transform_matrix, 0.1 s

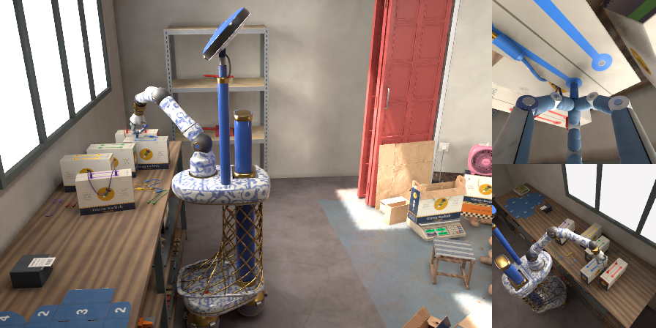R 495 -469 218, 27 -28 -92, 95 25 20, 0, tips 0 -8 133, 7 5 133, -6 4 134. Base. Camera -35 2240 1039, -6 -93 -36, -100 7 -1
matrix: -0.177 0.948 0.266 0.495 0.927 0.252 -0.279 -0.469 -0.331 0.197 -0.923 0.218; gripper: 0.000; thumb: 0.000 -0.008 0.133; index: 0.007 0.005 0.133; middle: -0.006 0.004 0.134
base: 0.000 0.000 0.000

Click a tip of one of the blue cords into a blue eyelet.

matrix: -0.177 0.948 0.264 0.495 0.928 0.250 -0.277 -0.469 -0.329 0.196 -0.924 0.204; gripper: 0.006; thumb: 0.000 0.006 0.122; index: -0.011 -0.007 0.117; middle: 0.013 -0.007 0.116
